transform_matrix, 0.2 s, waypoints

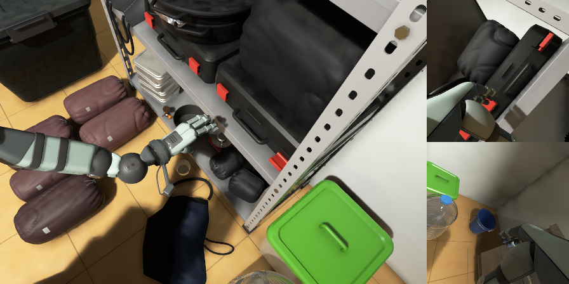R 453 12 236, 0 0 -100, 100 0 0, 81, tips 13 -10 103, 18 89 104, 3 90 105, -11 90 102. L 473 699 20, 49 51 -70, -49 -51 -71, 81, tips 13 10 103, 18 -89 104, 3 -90 105, -11 -90 102. Camera 517 352 650, -2 47 -88, 99 12 4
right matrix: -0.001 1.000 -0.002 0.453 1.000 0.001 -0.002 0.012 -0.002 -0.002 -1.000 0.236; gripper: 0.081; thumb: 0.013 -0.010 0.103; index: 0.018 0.089 0.104; middle: 0.003 0.090 0.105; ring: -0.011 0.090 0.102
left matrix: 0.725 -0.485 0.489 0.473 -0.689 -0.511 0.514 0.699 0.000 -0.710 -0.704 0.020; gripper: 0.081; thumb: 0.013 0.010 0.103; index: 0.018 -0.089 0.104; middle: 0.003 -0.090 0.105; ring: -0.011 -0.090 0.102

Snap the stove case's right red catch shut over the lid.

right matrix: -0.001 1.000 -0.001 0.453 1.000 0.001 -0.001 0.012 -0.001 -0.001 -1.000 0.236
left matrix: 0.722 -0.471 0.507 0.508 -0.692 -0.498 0.523 0.661 0.006 -0.728 -0.686 0.009; index: 0.018 -0.090 0.104
